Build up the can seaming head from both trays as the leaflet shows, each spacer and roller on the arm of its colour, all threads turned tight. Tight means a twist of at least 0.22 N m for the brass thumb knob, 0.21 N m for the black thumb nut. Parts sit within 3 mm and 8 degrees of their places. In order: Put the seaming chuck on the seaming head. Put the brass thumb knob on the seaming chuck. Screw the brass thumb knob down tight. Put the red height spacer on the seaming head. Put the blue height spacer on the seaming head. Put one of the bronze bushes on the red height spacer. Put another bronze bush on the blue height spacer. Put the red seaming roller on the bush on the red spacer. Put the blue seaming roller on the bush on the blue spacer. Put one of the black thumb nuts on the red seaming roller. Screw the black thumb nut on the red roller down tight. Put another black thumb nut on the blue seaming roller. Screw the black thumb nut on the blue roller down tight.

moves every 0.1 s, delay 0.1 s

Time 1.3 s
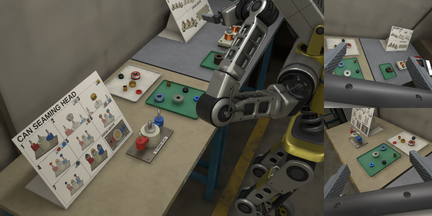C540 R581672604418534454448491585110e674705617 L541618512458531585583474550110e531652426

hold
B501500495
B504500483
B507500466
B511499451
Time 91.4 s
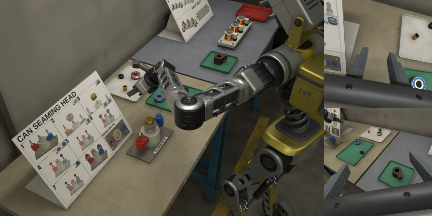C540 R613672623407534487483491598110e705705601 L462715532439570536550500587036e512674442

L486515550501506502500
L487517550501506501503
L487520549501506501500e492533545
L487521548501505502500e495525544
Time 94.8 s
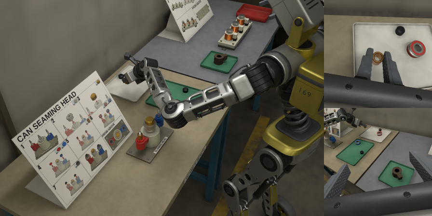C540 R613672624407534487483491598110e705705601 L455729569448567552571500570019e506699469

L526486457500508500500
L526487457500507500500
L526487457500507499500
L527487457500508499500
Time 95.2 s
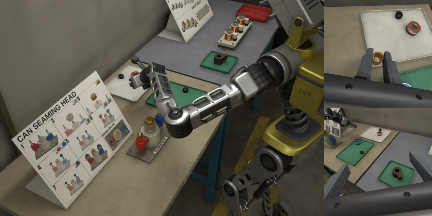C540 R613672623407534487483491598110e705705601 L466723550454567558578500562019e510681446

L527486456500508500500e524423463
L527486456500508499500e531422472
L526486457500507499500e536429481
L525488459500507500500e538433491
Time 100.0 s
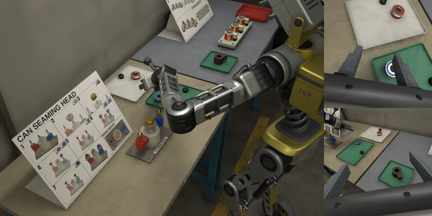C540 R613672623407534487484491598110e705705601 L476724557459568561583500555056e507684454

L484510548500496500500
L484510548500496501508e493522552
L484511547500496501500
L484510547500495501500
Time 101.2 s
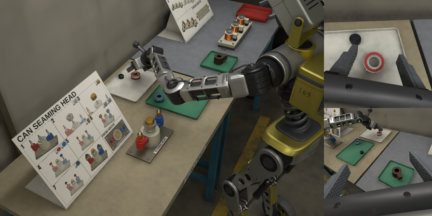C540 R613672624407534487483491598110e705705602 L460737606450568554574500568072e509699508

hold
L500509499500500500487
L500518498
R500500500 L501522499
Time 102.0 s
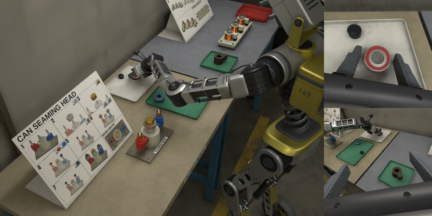C540 R613672623407534487483491598110e705705601 L460746606450568554574501568059e511702508

L500500500500500500460
L500500500500500500460
L500500500500500500460
L500500500500500500490
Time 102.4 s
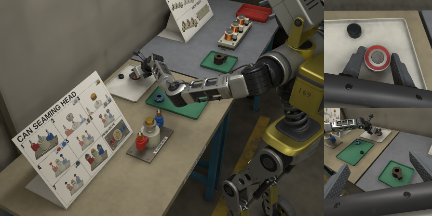C540 R613672623407534487483491598110e705705601 L460746606450568554574501568047e511702508

L500500500500500500490
L500500500501500500490
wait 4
L500489500
L500477497
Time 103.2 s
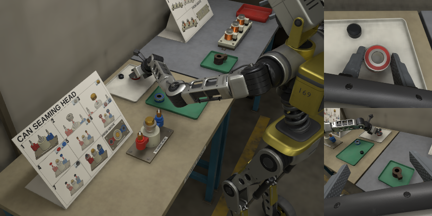C540 R613672623407534487483491598110e705706601 L460746606450568554574500568047e511702508

L501464488500499500500
L503461477500498500500
L504469464500497500500
L505480454500497500500e489491454
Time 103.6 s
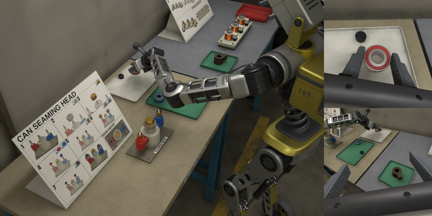C540 R613672624407534487483491598110e705705601 L461732599449567553572500569047e506698497

L505488449500497500500e492491450
L505491448500497499500e495489450
L505492448500497499500
L505491448500496500500
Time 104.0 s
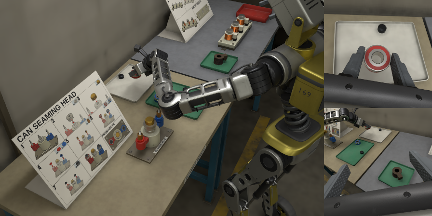C540 R613672623407534487483491598110e705706601 L463727580447568551569500572047e503695480

L505491448500496500500
L506491448500497500500
L505491448500497500500
L505491448500496500500
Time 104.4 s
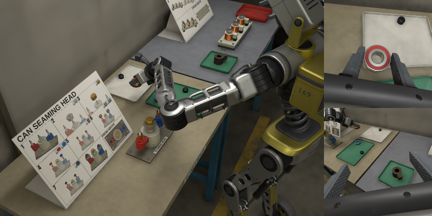C540 R613672624407534487483491598110e705705601 L465723554444567548565500576047e507684454

L505491448500496500500
L505491447500496500500
L505491447500496499500
L505490448500497500500
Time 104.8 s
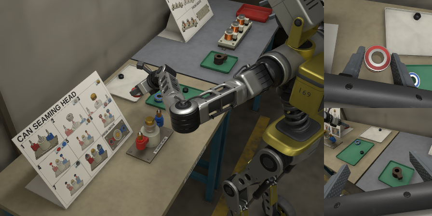C540 R613672623407534487483491598110e705705601 L467719532441567545561500579047e517664436

L505490448500497500500e537455472
L506491448500496500500
L505491448500496500500
L505491448499496500500
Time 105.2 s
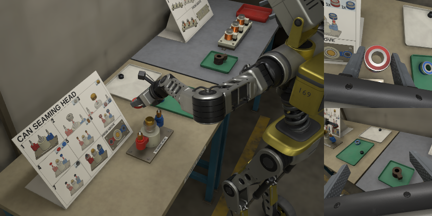C540 R613672623407534487483491598110e705705601 L470715509439567542557500582047e534646425

L505490448499496500500
L505491449500497500500
L505493454500497500500
L504496460
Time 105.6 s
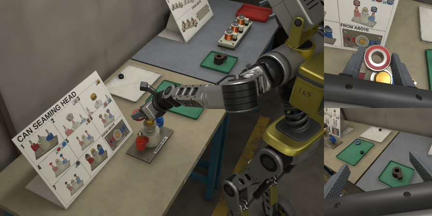C540 R613672623407534487483491598110e705705601 L472711487437568539553500585047e551634423

L503503474500499500500
L502509486
L500508495
hold
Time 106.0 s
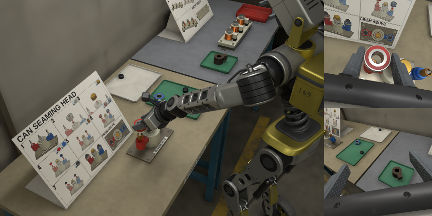C540 R613672623407534487483491598110e705705601 L473713477437568538551500586047e555633422

L500500500
hold
hold
L500503500
L500507500
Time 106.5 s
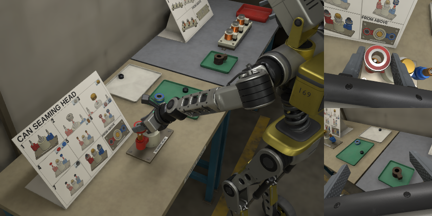C540 R613672623407534487483491598110e705705601 L473714477437568538551500586047e554634421

L499510499
L500512499e497513494
L501513500e496515495
L501513500
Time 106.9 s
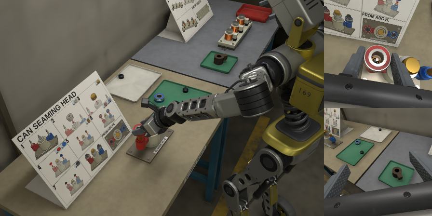C540 R613672623407534487483491598110e705705601 L473719477437568538551500586047e553640419

L500513500
L500513500
L500509500
L501505500
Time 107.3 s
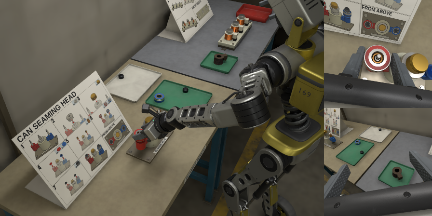C540 R613672623407534487483491598110e705705601 L473725477437568538551500586047e552647416

L501502500
hold
hold
L500501500500500500510
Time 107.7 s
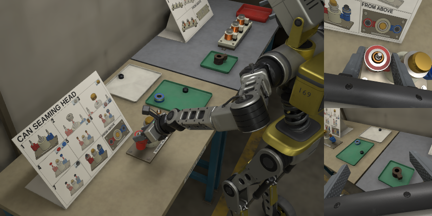C540 R613672623407534487483491598110e705705601 L473725477437567538551500586047e552647416

hold
hold
hold
L500499500
L500496500
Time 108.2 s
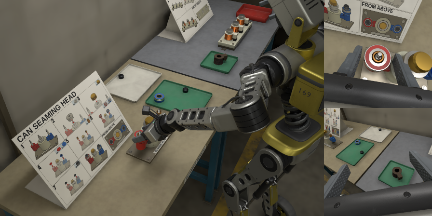C540 R613672623407534487483491598110e705705601 L473726477437567538551500586057e552648416

L503490498
L509482495
L514476502500501500500
L518473518500503499500
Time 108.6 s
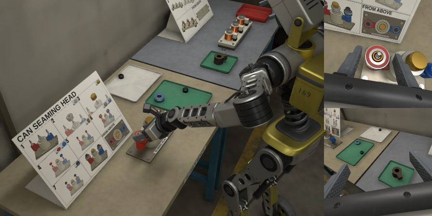C540 R613672623407534487483491598110e705705601 L475720476437568538551500586057e557640418

L516477535499505499500e497476513
L511487548499507499500e481492510
L507495555499508499503
L506499556499508498500
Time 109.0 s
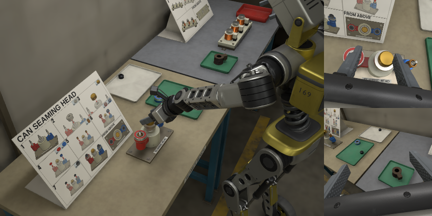C540 R613672624407534487484491598110e705706601 L481712492441569542558501581058e550635422

L507502555499508498503
L507506555500509499500
L507511555500509499504
L506515554499508499500
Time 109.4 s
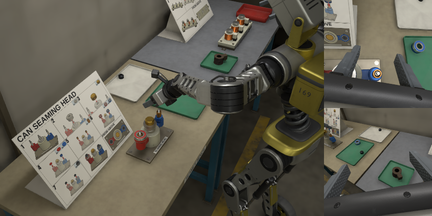C540 R613672623407534487483491598110e705705601 L484714516448571548568500573068e530647428

L506519552499508499503
L507522551499508499500
L507524550499508499500
L507526549499508499500
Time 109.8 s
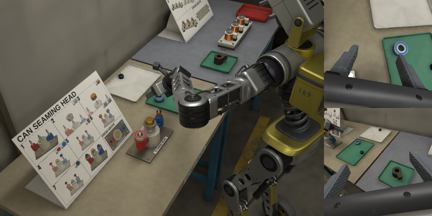C540 R613672623407534487483491598110e705705601 L487722539456573552576500565070e513672441

L506526546499508500500
L506524541499507500500
L505520530500506499500
L503517518500504499500
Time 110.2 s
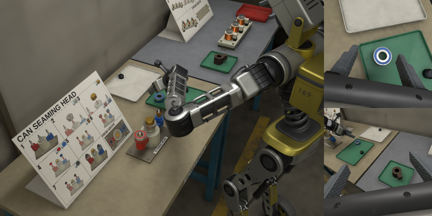C540 R613672624407534487483491598110e705705601 L490733558462574555583500556070e508691456

L502513508500502500500
L501506503
hold
hold
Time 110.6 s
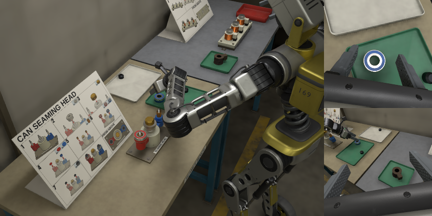C540 R613672623407534487483491598110e705705601 L491737561464574556584500554070e508693458

hold
L499508499500500500489
L499517499
L499520500
L500519500
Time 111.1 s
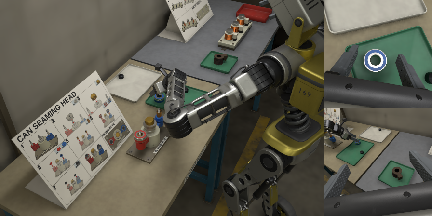C540 R613672623407534487483491598110e705705601 L490742561464574556584500554070e508695458

L500512500
L500505499
hold
hold
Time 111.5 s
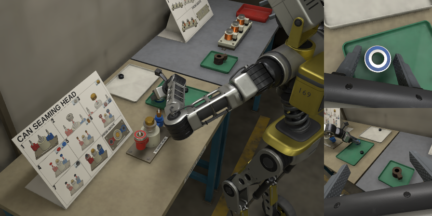C540 R613672623407534487483491598110e705705601 L490746561464574556584500554059e509696458

L500500500500500500460
L500500500500500500460
L500500500500500500490
L500500500500500500490
L500500500500500500490
hold
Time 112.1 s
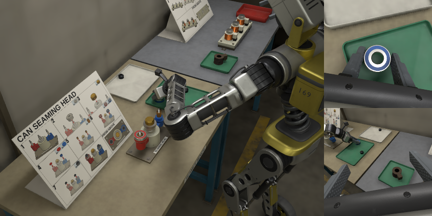C540 R613672623407534487483491598110e705705601 L490746561464574556584500554047e509696458

hold
L500489500
L500478499500501500500
L500465492500503500500
L501459483500505500500
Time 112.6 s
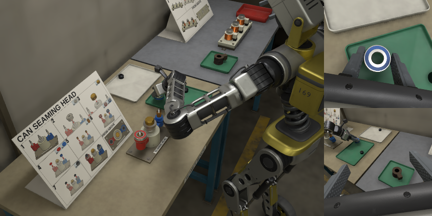C540 R613672624407534487483491598110e705705601 L490738559465575557585500552047e508692456

L500462472501505500500
L501470464501506500500
L501476458500506500500
L501479456500506500500
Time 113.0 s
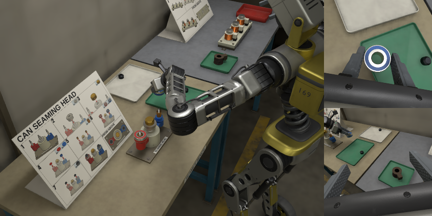C540 R613672623407534487483491598110e705706601 L491725547470574560589500545047e511678445

L501481455500506500500
L501482455500506500500e537444475
L500481456500506500500e540455479
L499481457500505501500e541472478
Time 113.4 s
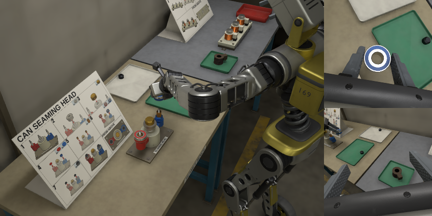C540 R613672623407534487483491598110e705706601 L491717525476575562593500536047e528647429

L498484460500505501500
L499488464501505500500
L500498475
L501506486500501500500
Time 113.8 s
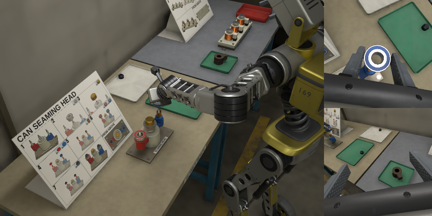C540 R613672623407534487483491598110e705705601 L491712511480574564595500530047e542646421

L500507494
hold
hold
hold
L501503499
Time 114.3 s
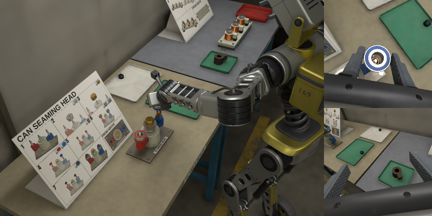C540 R613672623407534487483491598110e705705601 L491714509480574564595500530047e542646420

L501506499
L500510500
L500512500
L500513499
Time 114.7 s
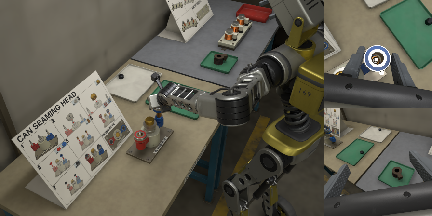C540 R613672623407534487483491598110e705705601 L491718509480574564596500530047e541647421

L500513500
L500514500
L500513499
L500509499
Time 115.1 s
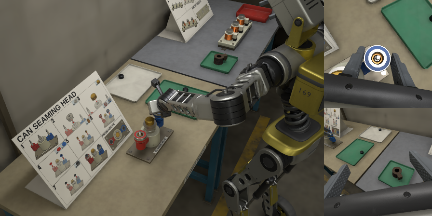C540 R613672624407534487483491598110e705705601 L491724509480574564596500530047e538648422

L500505499
hold
L500500499
hold
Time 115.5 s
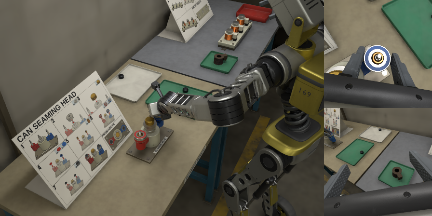C540 R613672624407534487483491598110e705705601 L491725509480574564596500530047e538649422

hold
L500500499500500500510
hold
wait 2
L500499501
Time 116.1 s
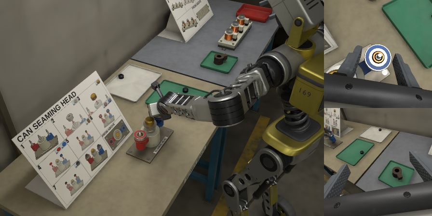C540 R613672623407534487483491598110e705705601 L491726509480574564596500530057e538649422

L500496501
L501490497
L503483491
L500480498
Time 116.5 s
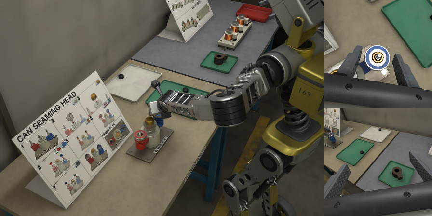C540 R613672624407534487483491598110e705705601 L491721507480574564595500530057e541648420

L491482516500499500500
L481491532500496500500
L477501543501494500500e459506525
L477508547502493500500e456521526
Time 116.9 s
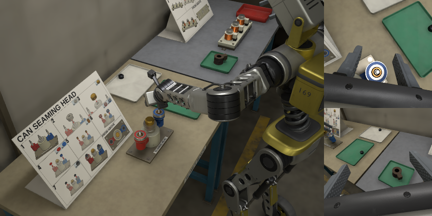C540 R613672624407534487484491598110e705706601 L485717519477574563594500534057e531647427

L477510548502493501500
L476509548501493501500
L475509548501492501500
L475510548501492501497
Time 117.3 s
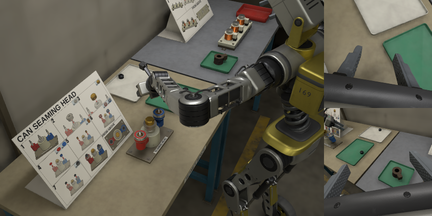C540 R613672623407534487483491598110e705705601 L475721540470573562590500544057e514668439

L476510549502493501500
L476509549501493501500
L476509549501492502500
L476509549501492502500e490531554
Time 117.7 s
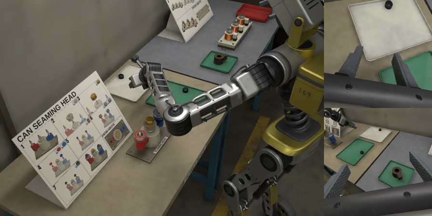C540 R613672623407534487484491598110e705705601 L464725561462571559584499554054e506691459

L476509548501493502500
L476508548501493502497
L477509548501493502500
L476509548501493502500
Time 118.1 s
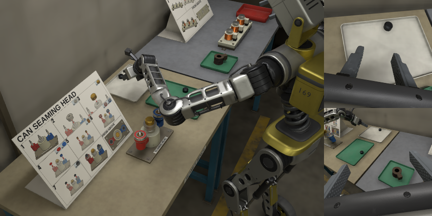C540 R613672623407534487484491598110e705705601 L454729581455570556577499563051e505699484

L475509548501493502500
L477508546501493502500
L480507541500494502500
L485508531500495502500
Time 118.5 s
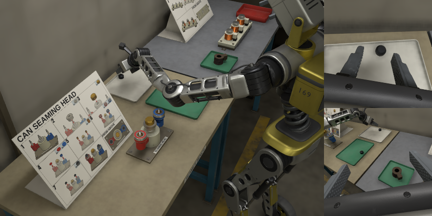C540 R613672624407534487484491598110e705705601 L444734601449569552571499571051e510697510

L490509519500496502500
L494508509500498502500
hold
hold
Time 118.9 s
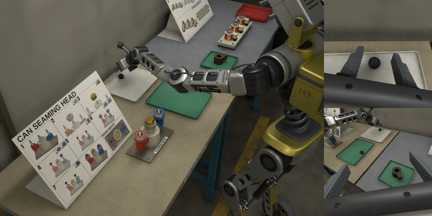C540 R613672623407534487483491598110e705705601 L442737606446568550568500573051e513695520

hold
L500500500
L500506500500500500488
L501515500
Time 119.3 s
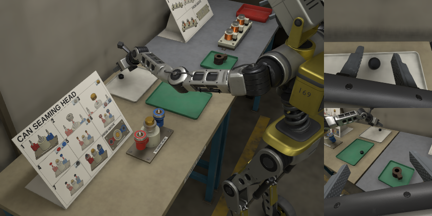C540 R613672623407534487483491598110e705705601 L442738606446568550568500573039e514695520

L501522500
L500523499
L500518500
L500509500
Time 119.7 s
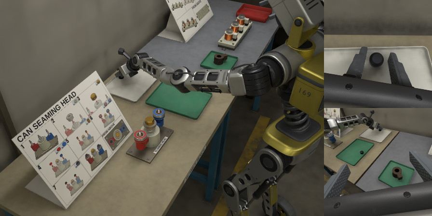C540 R613672623407534487483491598110e705705601 L442747606446568550568500573039e516697523

hold
hold
L500501499500500500461
L500501500
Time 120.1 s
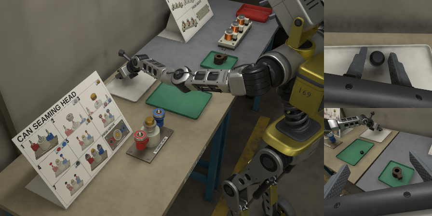C540 R613672623407534487483491598110e705705601 L442748606446568550568500573027e516697523

hold
hold
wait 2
L500489500
L500477498
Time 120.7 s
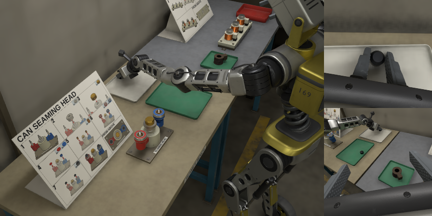C540 R613672623407534487483491598110e705706601 L442748606446568550568500573027e516697523

L503467489500499500500
L506464479500498500500
L508471466500497500500
L510481456500496500500
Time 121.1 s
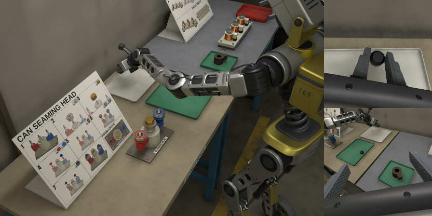C540 R613672623407534487483491598110e705705601 L444733599445568549566500575027e508698507

L512489450500495499500
L513491448500495499500
L512492448500495500500
L512492448500495500500
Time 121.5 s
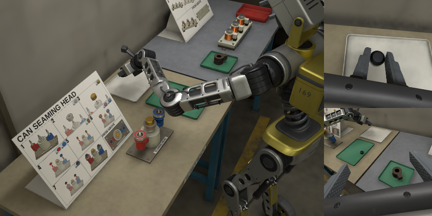C540 R613672623407534487483491598110e705706601 L449728578441567545561500579027e505699483

L512492448500495499500
L512491448500495499500
L512491448500495499500
L512491448500494500500
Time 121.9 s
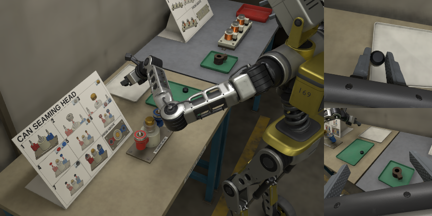C540 R613672623407534487483491598110e705706601 L453725558439567541555500583027e506695466

L512492448500494500500
L512492448500495499500
L512491448500495499500
L512491448500495500500
